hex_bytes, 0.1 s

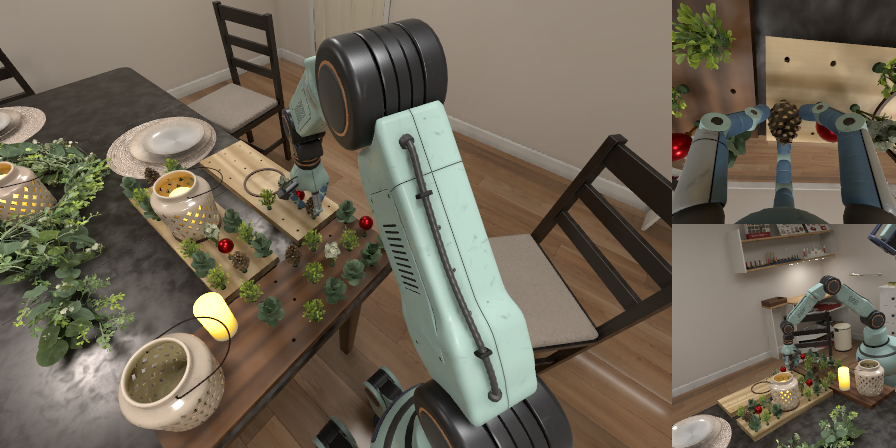R -63 594 569, 1 100 4, -37 -4 93, 38, tips 0 -27 146, 24 14 146, -24 14 146. Base. Head -42 50. Camera 675, 0 76 64, 100 0 0

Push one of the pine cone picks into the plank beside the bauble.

7F57F5767800800800B3F800800800800800800800800800800800800800800
